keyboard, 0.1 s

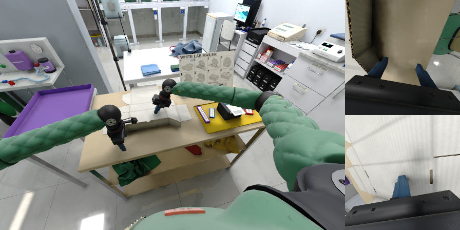R -110 609 591, -45 89 -10, 86 46 21, 0. L -255 590 349, 0 100 0, 22 0 -97, 75. Base. Head -14 47. Camera 1444, 0 74 68, 100 0 0

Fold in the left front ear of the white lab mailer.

L> a10 f1 w13
